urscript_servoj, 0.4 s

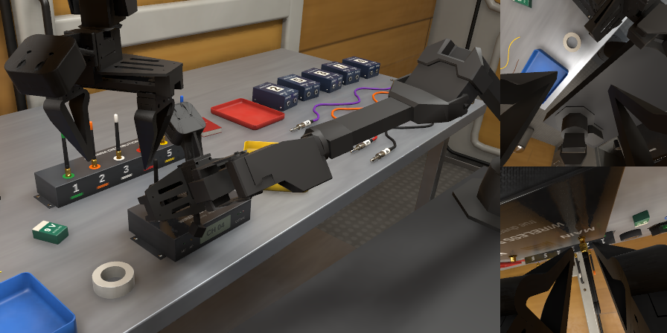R joints 74 53 50 -60 68 92, 386 84 912, 84 3 -54, -4 100 0, 25. L joints 49 -3 92 2 91 170, 280 207 1063, -3 -2 -100, -86 -52 4, 66. Camera -161 445 1305, 63 -63 -46, -69 -72 5
servoj([1.2955, 0.9309, 0.8710, -1.0408, 1.1820, 1.6016]) # right
rq_move(158) # right
servoj([0.8520, -0.0521, 1.6099, 0.0370, 1.5906, 2.9663]) # left
rq_move(0) # left

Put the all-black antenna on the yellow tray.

servoj([1.2959, 0.9310, 0.8703, -1.0363, 1.1767, 1.5999]) # right
rq_move(229) # right
